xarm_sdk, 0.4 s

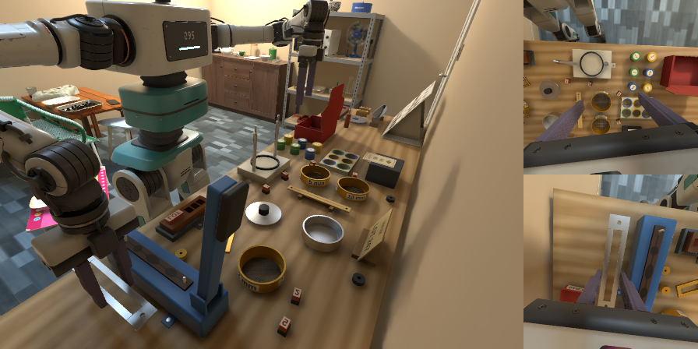R 316 -522 85, 0 0 -100, 19 98 0, 42. L 458 224 291, 0 0 -100, 0 100 0, 128. Base. Camera 658 -700 524, -30 80 -52, 92 38 5
right.set_servo_cartesian([316.1, -521.7, 84.5, 179.8, 0.0, 169.3])
right.set_gripper_position(276)
left.set_servo_cartesian([457.7, 224.2, 290.8, -180.0, 0.0, -180.0])
left.set_gripper_position(850)
base.move(0.0, 0.0, 0.0)

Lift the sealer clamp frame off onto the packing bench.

right.set_servo_cartesian([316.2, -524.0, 32.4, 180.1, 0.1, 169.3])
right.set_gripper_position(235)
left.set_servo_cartesian([457.8, 224.2, 290.9, -180.0, 0.0, -180.0])
